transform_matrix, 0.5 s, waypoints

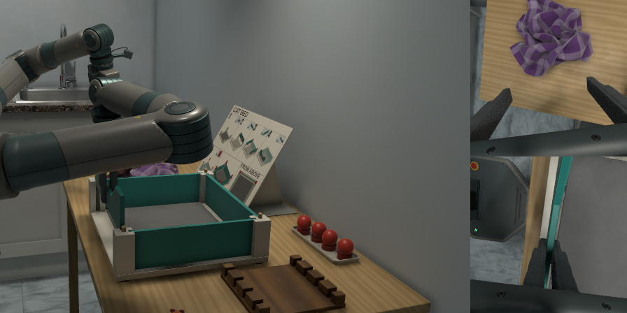R 399 0 124, 0 1 -100, 100 0 0, 9. L 478 434 238, 16 18 -97, 29 -95 -13, 128. Base. Camera 192 -1275 565, 38 89 -25, 93 -38 5
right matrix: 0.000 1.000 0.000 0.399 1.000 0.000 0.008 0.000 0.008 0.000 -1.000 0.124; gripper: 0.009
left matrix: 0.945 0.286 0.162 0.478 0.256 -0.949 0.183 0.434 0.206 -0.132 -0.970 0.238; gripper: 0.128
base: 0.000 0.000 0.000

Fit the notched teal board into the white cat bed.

right matrix: 0.001 1.000 0.006 0.399 1.000 -0.001 0.001 0.000 0.001 0.006 -1.000 0.062; gripper: 0.000
left matrix: 0.944 0.286 0.162 0.478 0.256 -0.949 0.183 0.433 0.206 -0.132 -0.970 0.238
